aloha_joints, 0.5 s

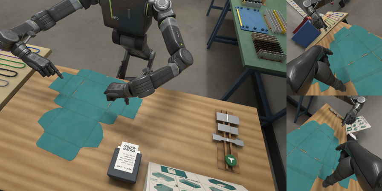R joints 68 37 -50 69 106 -86 -64, 536 -181 146, 0 17 -98, -1 98 17, 72, tips 15 -12 123, 16 105 124, 6 44 74, -10 40 66, -21 39 60. L joints 68 38 -50 70 106 -85 -63, 534 184 146, 0 -17 -98, -1 98 -17, 72, tips 15 12 123, 16 -105 124, 6 -44 74, -10 -40 66, -22 -39 60. Torso joints 320. Base. Camera 884 426 762, -55 -17 -82, -36 93 5
[1.189, 0.663, -0.876, 1.221, 1.853, -1.490, -1.105, 0.75, 0.015, 0.012, 0.123, 0.016, -0.105, 0.124, 0.006, -0.044, 0.074, -0.010, -0.040, 0.066, -0.022, -0.039, 0.060, 1.192, 0.649, -0.872, 1.205, 1.850, -1.499, -1.122, 0.75, 0.015, -0.012, 0.123, 0.016, 0.105, 0.124, 0.006, 0.044, 0.074, -0.010, 0.040, 0.066, -0.021, 0.039, 0.060, 0.320, 0.000, 0.000, 0.000]

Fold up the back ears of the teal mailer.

[1.157, 0.594, -0.888, 1.073, 1.819, -1.468, -1.225, 0.58, 0.015, 0.001, 0.124, 0.016, -0.094, 0.125, 0.006, -0.043, 0.075, -0.010, -0.041, 0.066, -0.021, -0.039, 0.061, 1.162, 0.581, -0.882, 1.049, 1.817, -1.480, -1.251, 0.58, 0.015, -0.001, 0.124, 0.016, 0.094, 0.125, 0.006, 0.044, 0.074, -0.010, 0.040, 0.066, -0.021, 0.039, 0.059, 0.320, 0.000, 0.000, 0.000]
